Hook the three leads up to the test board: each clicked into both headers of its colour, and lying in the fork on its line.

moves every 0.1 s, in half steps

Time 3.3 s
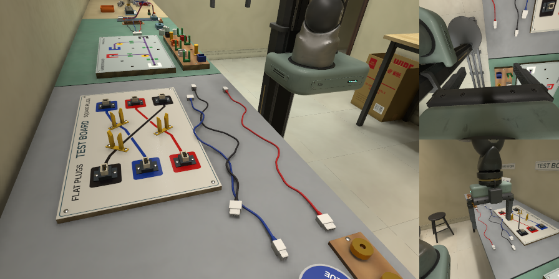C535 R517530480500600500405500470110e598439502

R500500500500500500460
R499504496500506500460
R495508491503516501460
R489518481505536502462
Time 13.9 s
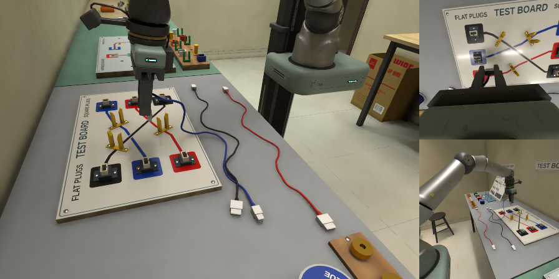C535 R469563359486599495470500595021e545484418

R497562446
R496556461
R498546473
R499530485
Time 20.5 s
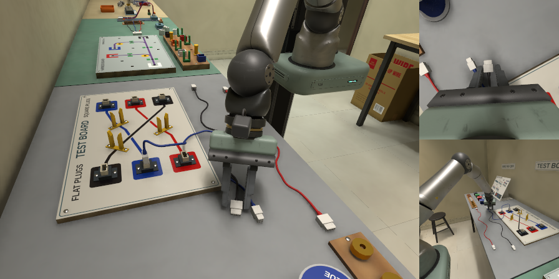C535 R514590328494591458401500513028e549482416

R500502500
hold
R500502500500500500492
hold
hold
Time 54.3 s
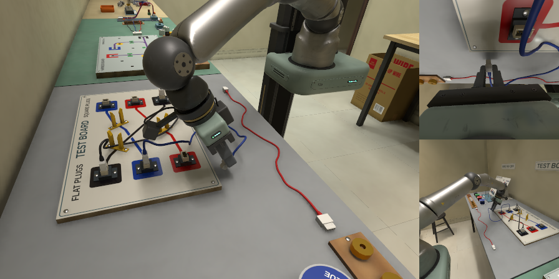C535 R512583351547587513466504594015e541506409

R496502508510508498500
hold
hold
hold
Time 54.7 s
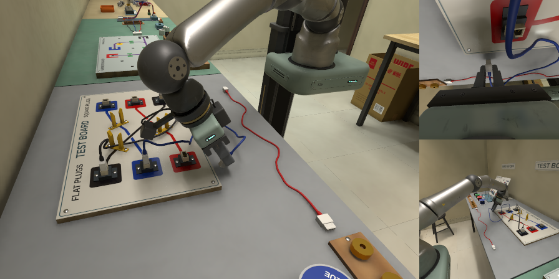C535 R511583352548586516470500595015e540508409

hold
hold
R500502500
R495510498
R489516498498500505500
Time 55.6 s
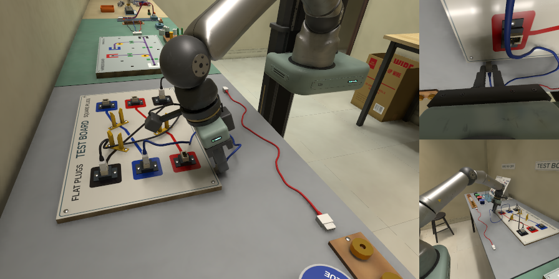C535 R508587351526596508470500595015e546498409

R489500498485500546500
R490498497485500546500
R491498499485500546500
R491498499486500544500
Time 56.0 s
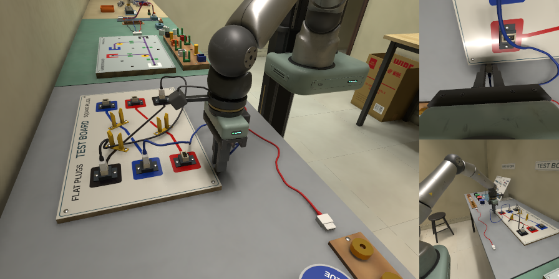C535 R507587351492600498470500595015e561482410

R488496496489500534500
R483492494493500522497
R483494494
R485496495500500504500
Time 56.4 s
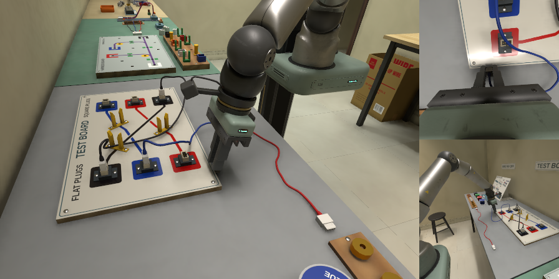C535 R504586350479598494470500595015e568479409

R487498494499500503500
hold
hold
hold
hold
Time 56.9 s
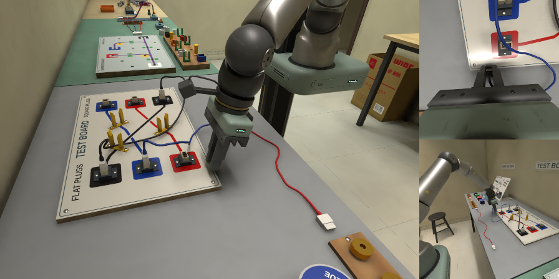C535 R503585350479598494470500595014e568479409

R497492499498500501493
R496482501498500501493
R487460511500500500493
R478442521
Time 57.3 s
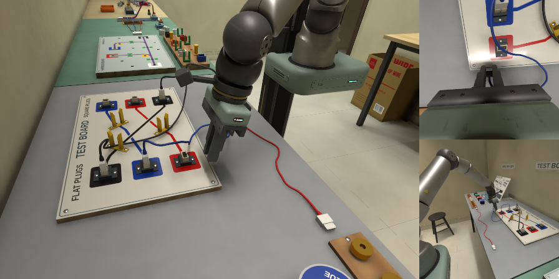C535 R501579352478597493470500595014e568476411

R467430532
R456424538
R449424541
R444430545
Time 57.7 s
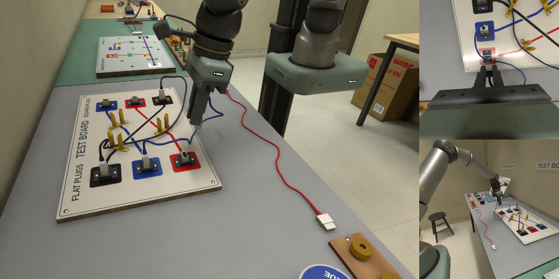C535 R492563360479597493470500595014e565469419

R437450549
R429472556
R421488564
R417496568
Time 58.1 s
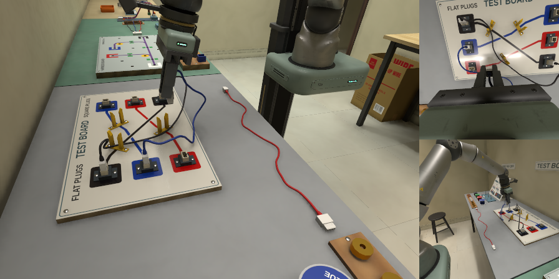C535 R476557373479598493470500595014e558466425

R418500565
R420502564
R420500564
R418502567
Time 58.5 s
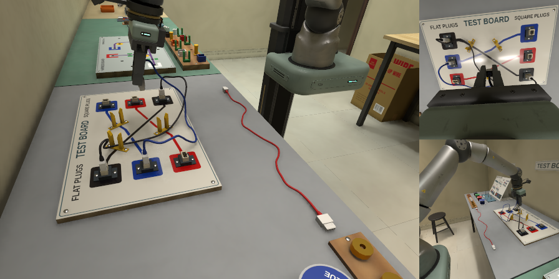C535 R458557388479598493470500595014e547469431

R417500568
R417500568
R421506564
R427516557
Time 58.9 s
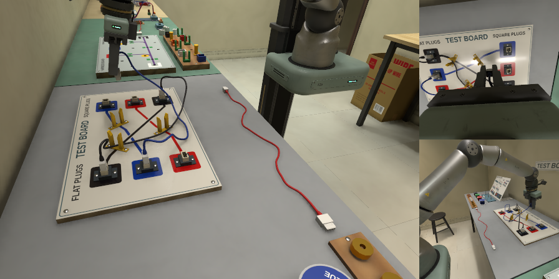C535 R440558403479598493470500595014e535474437

R439532549500500500500
R451548540
R458558535
R463560531
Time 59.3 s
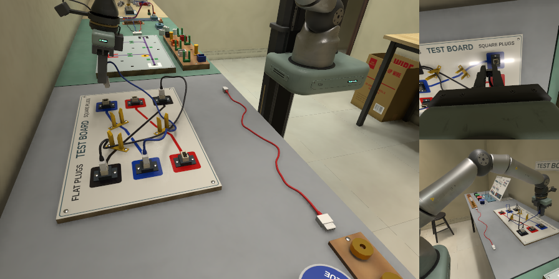C535 R429569411480598493470500595014e525483440

R471556524
R480546514
R490530508
R497514503
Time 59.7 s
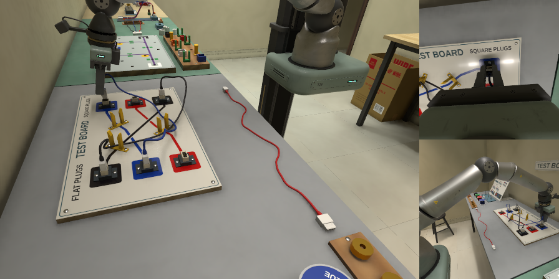C535 R426578414479598493470500595014e520490442

R500504500
R500502500
hold
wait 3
R503502501501502502500
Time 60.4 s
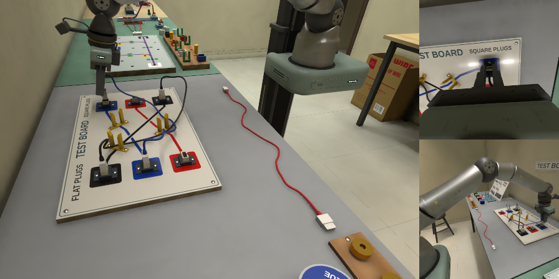C535 R426578414479598493470500595014e520490442

R503504501
R502506499
R500510500
R500512500
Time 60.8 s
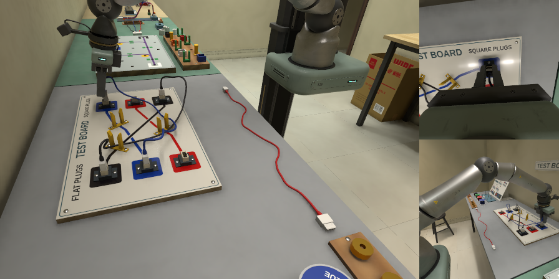C535 R426579415478597494471500596014e520490441

R500518500
R503526501
R505530502
R507534502
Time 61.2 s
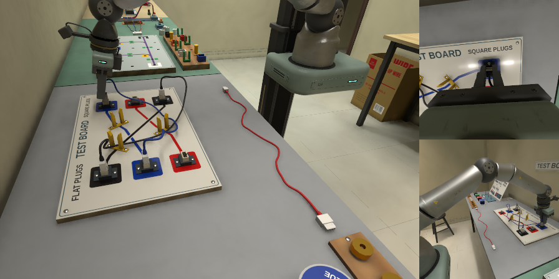C535 R426581414477597493471500596014e520491441

R507530502
R507528502
R505520502
R503510501
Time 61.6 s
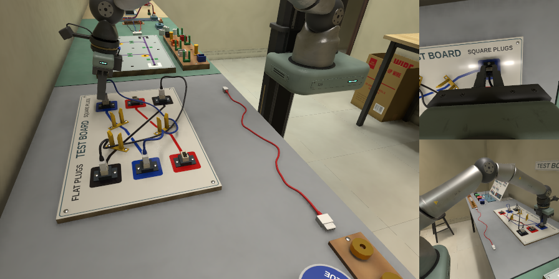C535 R426581414477597493471500596014e520491441

R503504501
R502502499
R502500499
hold
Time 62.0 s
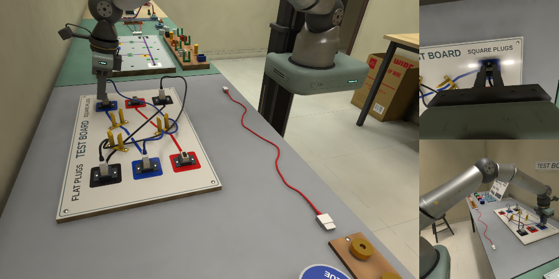C535 R426581414478597494471500596014e520491441

hold
R502500499500500500512
hold
hold
hold
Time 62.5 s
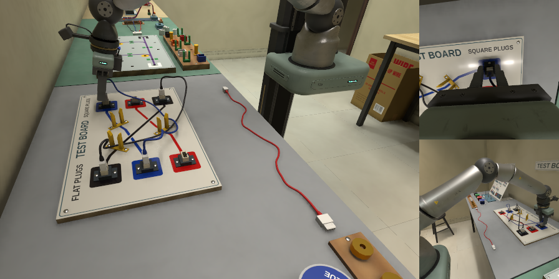C535 R426581414478597493471500596026e520491441

R501494502
R503480503
R508458504
R514432503
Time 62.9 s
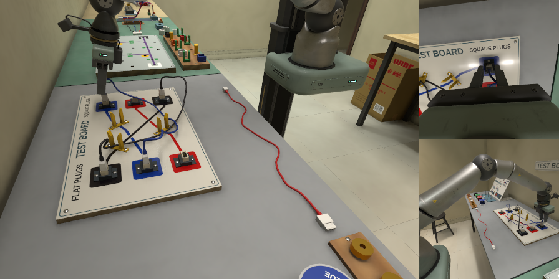C535 R427575415478597494471500596026e521488441

R516418503502494499500
R517418500504488499500
R526440495506472498500
R541472489509450496500
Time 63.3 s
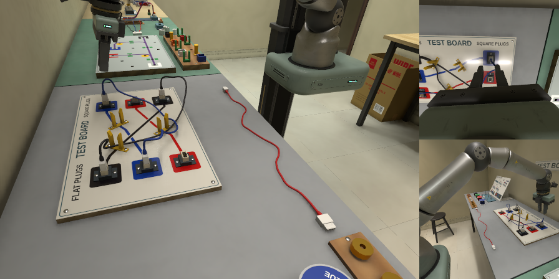C535 R432560414480598493455497589026e527478443

R552498485513434495500
R559512482515424494500
R563518481515418494500
R561520481513418495500
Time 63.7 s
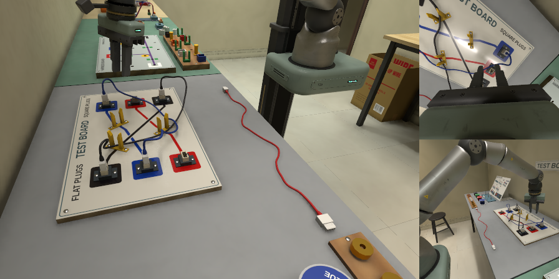C535 R445562410487599494413492549026e531472445

R561520481511420494500
R561518481511420494500
R561520481509420495500
R561526481506420493500
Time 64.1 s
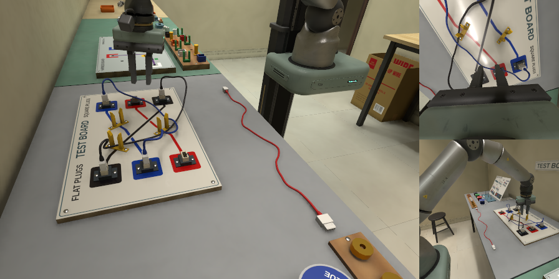C535 R459567406495600496401494489026e533469447

R558536483505424492500
R554550484504428492500
R546550487502440495500
R531536491500458496500
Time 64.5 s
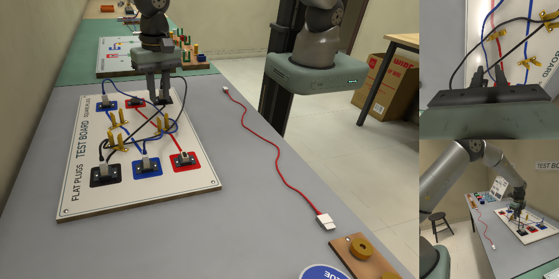C535 R470576402501600497418499443026e532469448

R517522494501476497500
R506510500
hold
hold
hold
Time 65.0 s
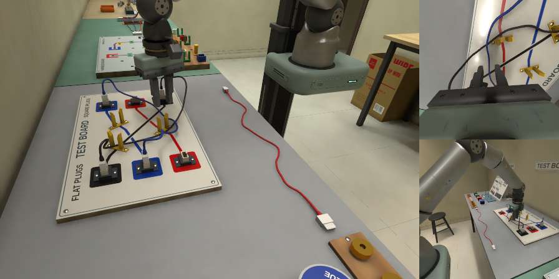C535 R471578402502600498422500438026e531470448

hold
R500510500
R498522501500502500500
R498534501
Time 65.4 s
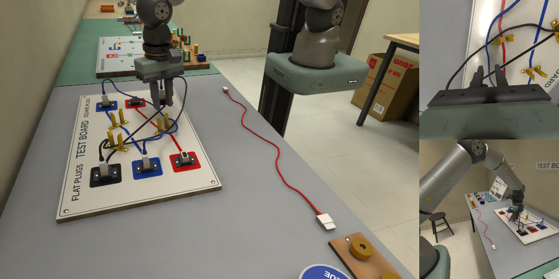C535 R471582402502600498421500438026e531471447

R500540500500502500500
R502534499
R500524500
R500512500
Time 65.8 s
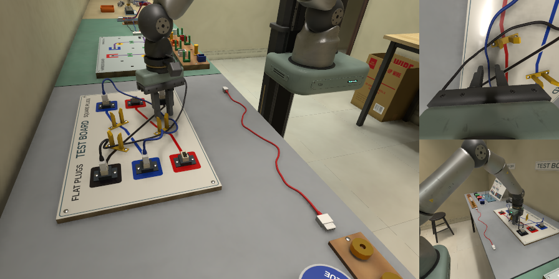C535 R471588402502600498421500439026e528475446

hold
hold
R500500500500500500474
hold
hold
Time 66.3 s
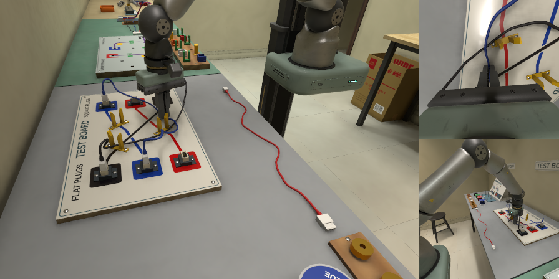C535 R471588402502600498421500439003e528475446

hold
R499496498
R495480498
R492460495500498500500
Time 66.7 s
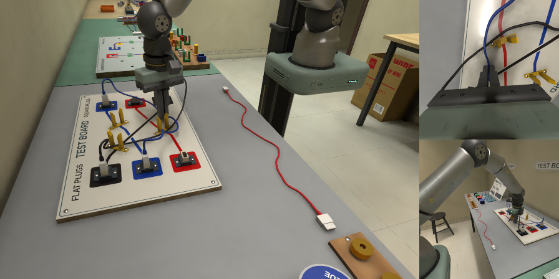C535 R470585402502600498421500439003e529474446

R486436492
R482418487500496500500
R480414486500494500500
R477424485500494500500
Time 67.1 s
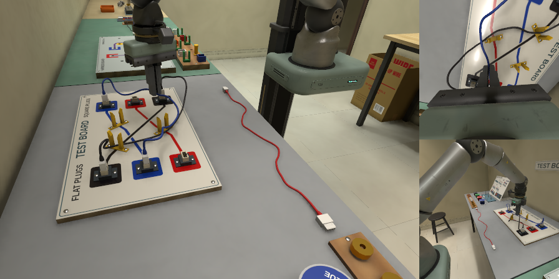C535 R467568399502600498423500436003e531470448

R463448475501490502500
R448472464503486501500
R440498459503486501500
R440514461501486502500
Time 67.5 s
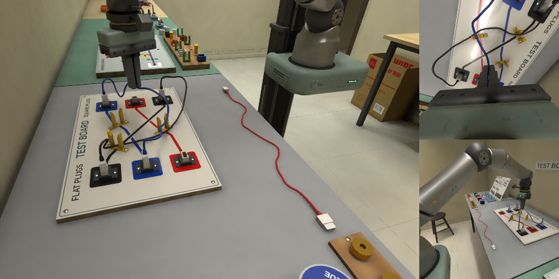C535 R455563392501600500430501429003e526479444

R451534467501488502500
R464552473501490502500
R476556481501492502500
R483548489
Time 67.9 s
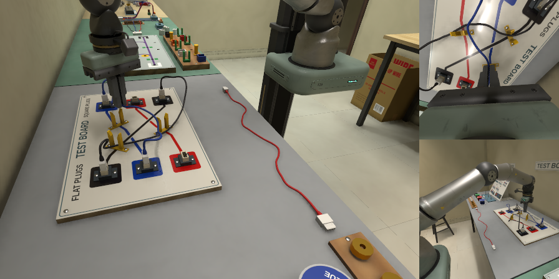C535 R448574387501600500435501424003e520494438

R492542495
R497540499
R500540500
R501544502
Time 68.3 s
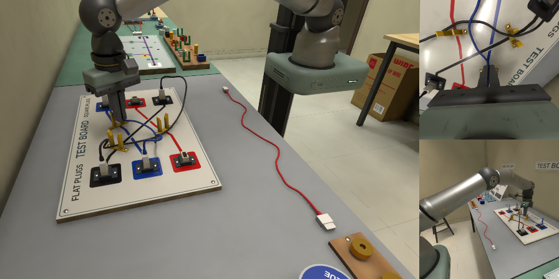C535 R447583386501600500435501424003e518499437

R500540500
R498528501
R500514500
hold
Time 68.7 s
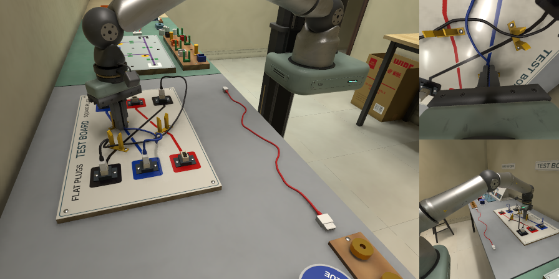C535 R447588386500600500435500424003e517502436

hold
R500502500
R500502500500500500529
hold
hold
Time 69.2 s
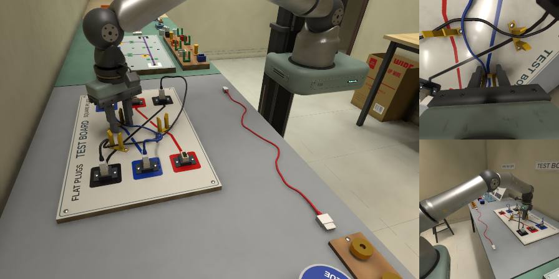C535 R447588386500600500435500424032e517502436

hold
R500496500
R500486500
R500470500
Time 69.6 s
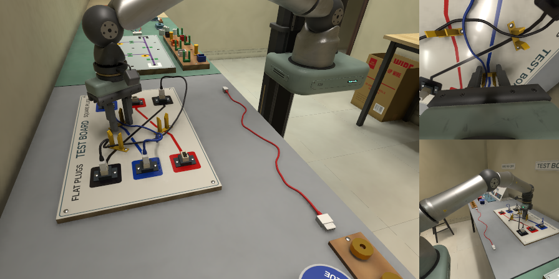C535 R447586386500600500435500424032e517502436

R500442500
R504420499
R519422489497502499500
R542438476495506498500
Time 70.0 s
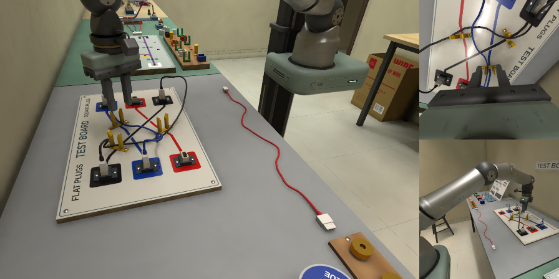C535 R450571384501600499434499425032e520494438

R570464459492512496500
R595484445490516497500
R605498439488516496500
R605498439487516494500
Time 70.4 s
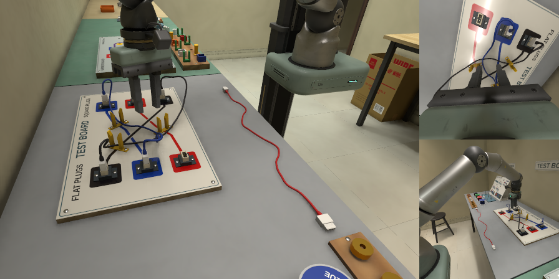C535 R471567372502600490426495433032e530480437

R605500439489518493500
R608500436489518493500
R609500438489518493500
R605500439489516493500
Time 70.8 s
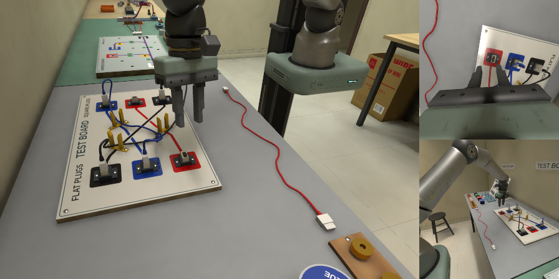C535 R494568359505598482417494445032e540471434

R607500438488516492500
R607500438488518492500
R605498439488518492500
R605500439488516492500
